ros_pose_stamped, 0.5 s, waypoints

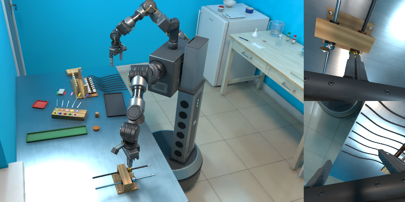R 453 63 940, 0 0 -100, 0 100 0, 110. L -127 836 880, 0 0 -100, 81 -59 0, 2. Base. Camera -691 1789 2009, 36 -74 -56, -88 -47 5
right_pose: {position: {x: 0.4525, y: 0.0628, z: 0.9400}, orientation: {x: 0.000, y: 1.000, z: -0.001, w: 0.000}}
right_gripper: {position: 0.1100}
left_pose: {position: {x: -0.1274, y: 0.8364, z: 0.8804}, orientation: {x: 0.892, y: 0.451, z: 0.001, w: 0.001}}
left_gripper: {position: 0.0017}
base: {forward: 0.0000, left: 0.0000, turn_left: 0.000}

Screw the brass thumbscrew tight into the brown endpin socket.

right_pose: {position: {x: 0.4529, y: 0.0623, z: 0.9399}, orientation: {x: 0.000, y: 1.000, z: 0.000, w: 0.000}}
left_pose: {position: {x: -0.1273, y: 0.8359, z: 0.8801}, orientation: {x: 0.998, y: -0.064, z: 0.001, w: 0.001}}
left_gripper: {position: 0.0000}
